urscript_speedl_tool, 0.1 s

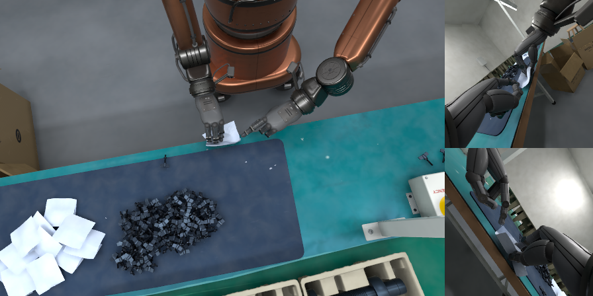R -52 687 234, 5 86 -50, 27 -50 -82, 0, tips 12 32 105, 18 41 105, 3 41 106, -11 38 102. L 55 700 261, -45 89 -8, 67 39 63, 0, tips 28 -65 79, 24 -92 102, 4 -34 54, -8 -31 49. Camera 707, -6 96 29, 100 6 0

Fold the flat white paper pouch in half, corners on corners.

speedl(in_tool([0.011, 0.003, 0.002, -0.01, -0.04, -0.01]), a=5) # right
rq_move(254) # right
set_thumb([0.000, 0.000, 0.000]) # right
set_index([0.000, 0.000, 0.000]) # right
set_middle([0.000, 0.000, 0.000]) # right
set_ring([0.000, 0.000, 0.000]) # right
speedl(in_tool([0.014, -0.011, 0.020, 0.01, 0.04, -0.02]), a=5) # left
rq_move(255) # left
set_thumb([0.000, 0.000, 0.000]) # left
set_index([0.000, 0.000, 0.000]) # left
set_middle([0.000, 0.000, 0.000]) # left
set_ring([0.000, 0.000, 0.000]) # left
